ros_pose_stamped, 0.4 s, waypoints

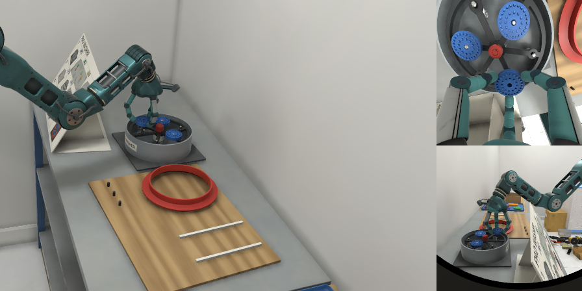R 572 214 124, -1 0 -100, -74 -67 1, 50, tips 0 -32 152, 28 16 152, -30 17 152. Base. Camera 75 -1301 945, 40 78 -49, 91 -39 13
pose: {position: {x: 0.5724, y: 0.2142, z: 0.1237}, orientation: {x: 0.915, y: -0.404, z: -0.004, w: 0.003}}
gripper: {position: 0.0497}
thumb: {thumb_x: 0.0000, thumb_y: -0.0320, thumb_z: 0.1516}
index: {index_x: 0.0282, index_y: 0.0163, index_z: 0.1516}
middle: {middle_x: -0.0302, middle_y: 0.0174, middle_z: 0.1519}
base: {forward: 0.0000, left: 0.0000, turn_left: 0.000}

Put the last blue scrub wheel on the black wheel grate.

pose: {position: {x: 0.5738, y: 0.2170, z: 0.1159}, orientation: {x: 0.916, y: -0.401, z: -0.004, w: -0.001}}
gripper: {position: 0.0349}
thumb: {thumb_x: 0.0000, thumb_y: -0.0167, thumb_z: 0.1462}
index: {index_x: 0.0091, index_y: 0.0054, index_z: 0.1432}
middle: {middle_x: -0.0105, middle_y: 0.0062, middle_z: 0.1443}
base: {forward: 0.0001, left: 0.0000, turn_left: 0.000}
